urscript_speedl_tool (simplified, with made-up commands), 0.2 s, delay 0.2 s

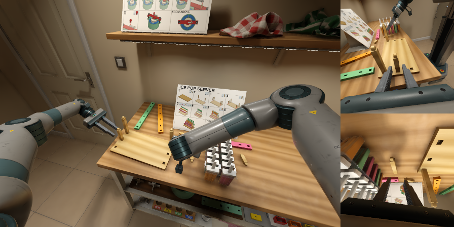R 106 542 442, 27 72 63, -89 -6 45, 46. L -329 561 554, 80 53 -29, -34 0 -94, 36. Base. Head 14 37. Camera 1491, 0 60 80, 100 0 0

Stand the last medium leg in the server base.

right: speedl(in_tool([0.015, -0.001, 0.015, 0.00, 0.00, 0.00]), a=5)
right: rq_move(164)
left: speedl(in_tool([0.101, 0.002, -0.060, 0.00, 0.00, 0.00]), a=5)
left: rq_move(184)
set_base([0.000, 0.000, 0.00])
set_head([0.00, 0.00])
